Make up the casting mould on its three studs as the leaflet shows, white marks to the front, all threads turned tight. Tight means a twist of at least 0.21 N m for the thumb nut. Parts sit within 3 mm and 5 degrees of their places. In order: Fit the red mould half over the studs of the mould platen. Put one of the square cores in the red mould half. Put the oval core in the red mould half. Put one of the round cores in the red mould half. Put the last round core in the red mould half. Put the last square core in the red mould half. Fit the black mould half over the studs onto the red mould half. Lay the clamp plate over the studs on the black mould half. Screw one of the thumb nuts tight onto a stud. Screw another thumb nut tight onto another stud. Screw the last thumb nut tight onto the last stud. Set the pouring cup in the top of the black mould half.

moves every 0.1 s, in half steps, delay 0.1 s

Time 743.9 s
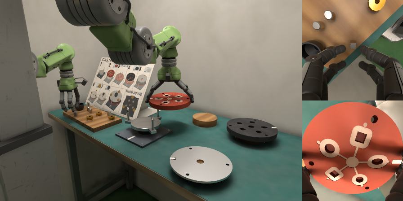C517 R514574464503600502400503506126t518409635i518592635m482591636r482408635e484513391 L399589494500600500495500400026t518521647i518479647m482479647r482521647e392527417

R450496480500448500500
R450494480500448500500
R450494480499448498500
R450494480499448498500
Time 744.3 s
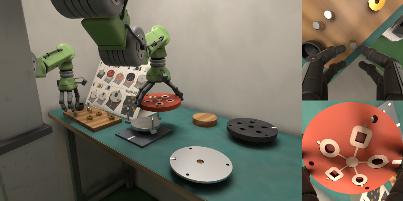C517 R503573459503600503406504466126t518409635i518592635m482591635r482408635e480513384 L399589494500600500495500400026t518521647i518479647m482479647r482521647e392527417

R450496480499448498500i500487507r500522511
R452494481499452498500
R461498483497462499500
R474504489499474498500
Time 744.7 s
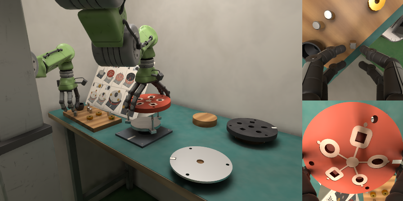C517 R492573456504600504425505434126t518409635i518592635m482591635r482408635e477512378 L399589494500600500495500400026t518521647i518479647m482479647r482521647e392527417

R486506494500484500500i500487507m500480510
R494502495
hold
hold
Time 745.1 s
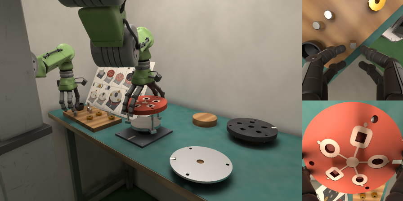C517 R490575455504600504432505427126t518409635i518592635m482592635r482408636e477512376 L399589494500600500495500400026t518521647i518479647m482479647r482521647e392527418

hold
R497502497500502500500t500507503i500491505m500483508r500518509
R496508495t500505503i500493504m500485508r500516508e499494496 Le500502500
R498510494t500504502i500494503m500487507r500514507e499496496
R499508498i500495503m500487507r500513507e499498498
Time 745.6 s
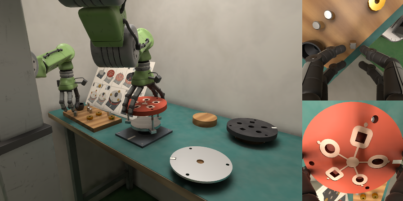C517 R489576454504600504432505427126t518409635i518592635m482592635r482408636e477512376 L399590494500600499495499400026t518521647i518479647m482479647r482521647e392528417

R500504500t500503502i500495503m500488507r500512507
R503500501i500496503
R503500501499500503500t500503502m500488507r500512507
R502500499495500506500t500503501
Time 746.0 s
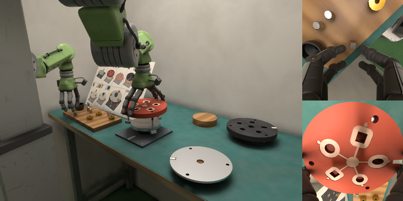C517 R490578455503600503432505427126t518409634i518594634m482593635r482408635e477512376 L399589494500600500495500400026t518521647i518479647m482479647r482521647e392528417

R500500500495500506500i500495503r500511506
R499502498t500502501
R499504498497502503500m500488507r500511506
hold
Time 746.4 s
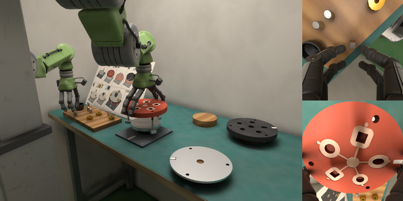C517 R490578455501600502432502427126t519408634i518594634m482593634r482407635e477511378 L399589494500600500495500400026t518521647i518479647m482479647r482521647e392528417

Ri500496503
hold
R499500496t500503502i500489506m500489506
R498512492499500503500t500503502i500490506m500495503r500510506
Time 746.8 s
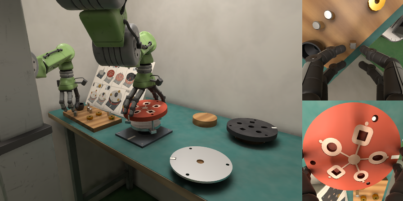C517 R490578455500600501431501427126t519410635i518591636m482587639r482410636e477512379 L399589494500600500495500400026t518521647i518479647m482479647r482521647e392528417

R495524491497500505500t500510506i500484507m500488504r500516507
R495534491t500511507i500485506m500485506r500518508
R495544491t500512507i500484506m500483506r500520509
R495552489t500513507i500482507m500483507r500520509
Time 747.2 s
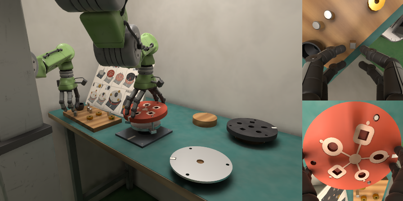C517 R490580456498600501431499428126t519412637i518585639m482583640r482412637e478512380 L399589494500600500495500400026t518521647i518479647m482479647r482521647e392528417

R494560487t500514506i500480508m500481507r500522509
R493566483t499514506i500477509m500478508r500523509
R492572482
R501498502500500500500
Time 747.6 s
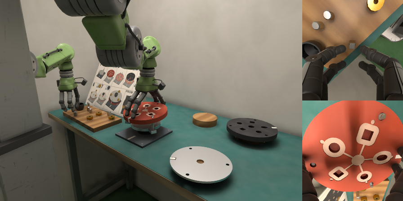C517 R491583457495600499432496427126t519415639i518589636m482587637r482416639e479513383 L399589493500600500495500400026t518521647i518479647m482479647r482521647e392527417

Rt500510505i500477511m500478510r500517507
Rt500508504i500487506m500489505r500515507
Rt500518508i500474510m500476509r500526510
Rt499519508i500471510m500473509
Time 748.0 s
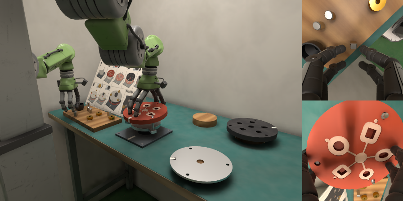C517 R492581458492600497432492427126t519421642i518579642m482577642r482422642e479512385 L400590494500600499495499400026t518521647i518479647m482479647r482521647e392528417

Ri500469510m500471509r500527509
R494512494t499519507r500528508
R494512494
R493512492
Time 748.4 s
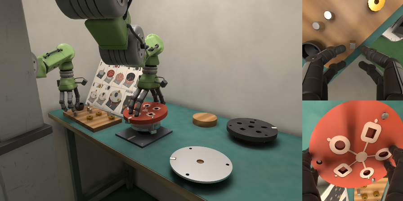C517 R492580459492600497432492427126t519423645i518576645m482574646r482425645e479512386 L400589494500600500495500400026t518521647i518479647m482479647r482521647e392528417

R493512490
R495510489
R495510491
R495508491
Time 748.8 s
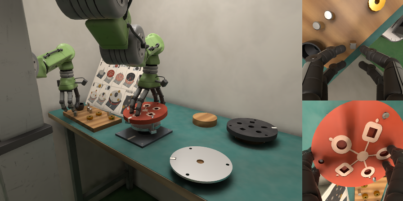C517 R492580459492600497432492427126t519425646i518574646m482571647r482427646e480512386 L399589494500600500495500400026t518521647i518479647m482479647r482521647e392528417

R495508491
R498508492
R498508492505500494500t500510503i500484504m500486504r500515504
R496502495503500497500t500501500i500497501m500497501r500503501
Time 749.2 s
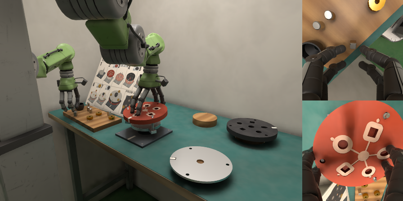C517 R493580459492600497432492427126t519427647i518572647m482570647r482429647e480512386 L399589494500600500495500400026t518521647i518479647m482479647r482521647e392528417

R495498497502500499500t500498500i500502500m500502500r500498500 L499500498
R495496497t500498500i500503500m500503500r500498500
Rt500498499i500504499m500504499r500498499
R496500495t500498499i500503499m500503499r500497499
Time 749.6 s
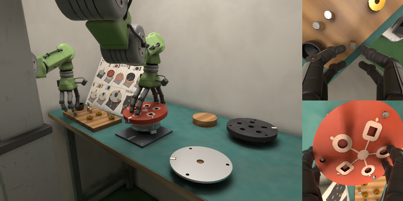C517 R492579459491599496432491428126t519423646i518574646m482572647r482426646e480512387 L399589494500600500495500400026t518521647i518479647m482479647r482521647e392528417

R496502493503500495500t500493496i500507496m500508496r500493496
R498502492503500495500t499488491i500511492m500513492r500488492
R498500492505500494500t499482486i500515489m500517489r500484488
R495498491505500494500t499484487i500518488m500519488r500482488
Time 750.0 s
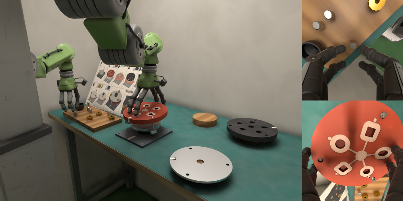C517 R492580459494600498431494427126t519414639i518582641m482582642r482417641e479512385 L399590494500600500495500400026t518521647i518479647m482479647r482521647e392528417

R495498491505500494500t500488490i500518489m500518488r500483489
R495500491505500494500t500495495
R495500491505500494500
R495500491505500494500i500501499
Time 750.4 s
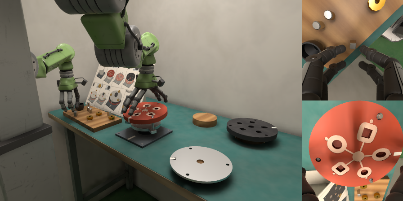C517 R491579457498600501431500427126t518400627i518602629m482601629r482398629e478512381 L399590494500600500495500400026t518521647i518479647m482479647r482521647e392528418

R495498491505500494500
R495500491502500493500
R496500493504500492500
R496500493505500494500
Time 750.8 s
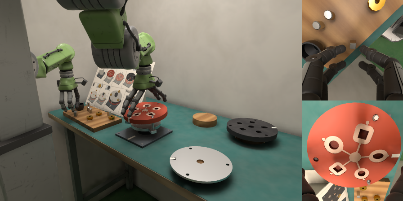C517 R490579456503600504431505427126t518400627i518602629m482601629r482398629e477513377 L399590494500600500495500400026t518521647i518479647m482479647r482521647e392528418

R495500491503500497500
R498500492503500497500
R498500494501500497500
hold
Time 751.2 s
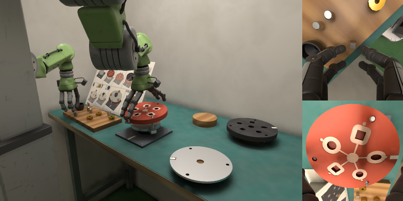C517 R489580454506600507432509428126t518400627i518602628m482601629r482398629e477513374 L399590494500600500495500400026t518521647i518479647m482479647r482521647e392528418

hold
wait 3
R501500497
hold
hold
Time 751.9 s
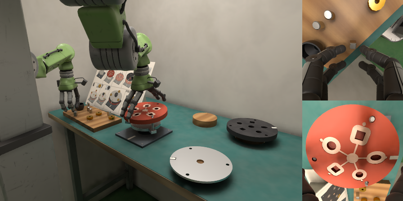C517 R490580454506600507432509428126t518400627i518602628m482601629r482398629e477513374 L399590494500600500495500400026t518521647i518479647m482479647r482521647e392528418

R502516499
R503530501
R500522500501500502500
hold
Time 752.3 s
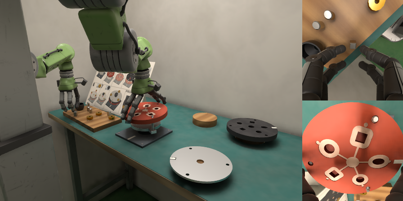C517 R490584455506600506432508428126t518400627i518602628m482601629r482398629e477514374 L399590494500600500495500400026t518521647i518479647m482479647r482521647e392528417

hold
hold
Rt500506506i500493504m500493504r500507504
Rt500512510i500487508m500488508r500513508
Ri500487508m500488507r500513508
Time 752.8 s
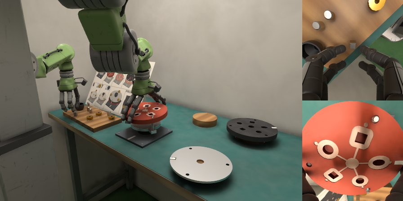C517 R490584455505600507432508428126t518403630i518598631m482597632r482402631e477515374 L399590494500600500495500400026t518521647i518479647m482479647r482521647e392528418

Rt500501500i500498502m500496503r500503503
Rt500503501i500493505m500490506r500508505
Rt500508504i500486509m500484510r500515509
hold
Rr500515509
hold
Rt500508504m500485508
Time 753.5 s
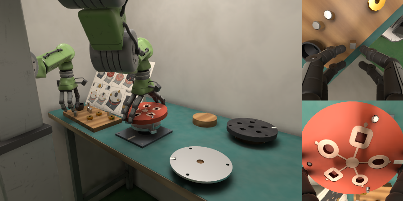C517 R490584455505600506432508428126t518406632i518595634m482595634r482404633e477515375 L399590494500600500495500400026t518521647i518479647m482479647r482521647e392528418

hold
R502504499496500501500t500509505i500486508m500484509r500517510
R502506499492500507500
R502508499490500507500
R500506500494500506500
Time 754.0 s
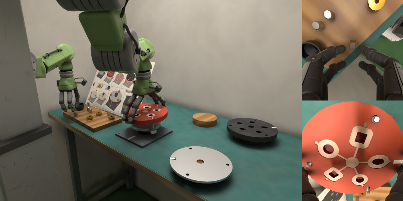C517 R490585454502600502431503427126t519406632i518594634m482594634r482405633e477514377 L399590494500600500495500400026t518521647i518479647m482479647r482521647e392528418

R500504500497500503500
R499506498
R499506498
R499508498
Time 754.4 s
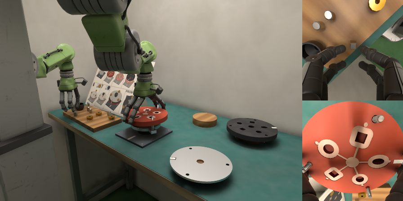C517 R490587455500600500431499427126t519406632i518595634m482594634r482405633e478515379 L399590494500600500495500400026t518521647i518479647m482479647r482521647e392528417

R499506498
R500506500
R499508498
R499508498
